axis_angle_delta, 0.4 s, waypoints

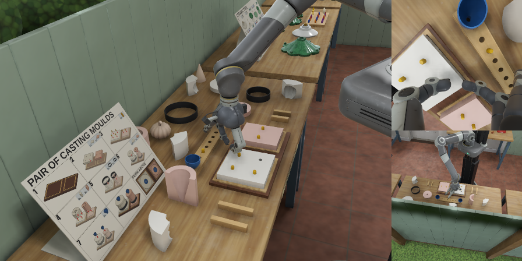R 519 196 889, 1 0 -100, 99 -16 0, 21, tips 0 -24 157, 30 123 158, 0 21 159, -30 124 158. Base. Camera -278 832 1619, 71 -45 -54, -57 -82 -7

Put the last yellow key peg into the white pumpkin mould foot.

position: 9.2 5.3 -2.8; rotation: -0.02 0.02 -1.00 14.4; gripper: 2.2; thumb: 0.0 0.0 0.1; index: 0.0 0.1 -0.1; middle: 0.0 0.1 0.1; ring: 0.0 0.2 -0.2
base: 0.0 0.0 0.0
